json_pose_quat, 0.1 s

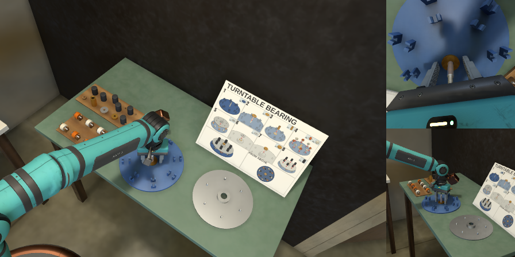R 692 -33 821, 0 0 -100, -67 74 0, 57. Camera 246 -393 1847, 53 26 -81, 60 -79 14
{"arm": {"position": [0.692, -0.033, 0.821], "rotation": [0.002, -0.359, 0.933, 0.001], "gripper": 0.057}}

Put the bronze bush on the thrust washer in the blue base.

{"arm": {"position": [0.692, -0.033, 0.834]}}
